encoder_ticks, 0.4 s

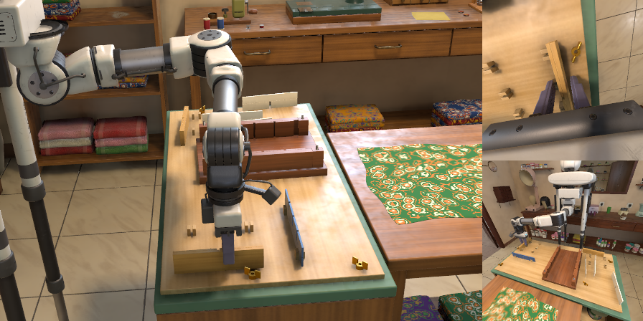R joints -10 94 98 105 87 82 -95, 605 -331 51, 0 1 -100, 1 -100 -1, 28. Torso joints 602. Base. Camera 572 -1279 743, 6 88 -46, 100 -8 -2
1939,3123,3158,3241,3043,2981,966,28,602,0,0,2048

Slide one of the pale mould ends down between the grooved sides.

1940,3119,3163,3241,3048,2976,964,0,602,0,0,2048
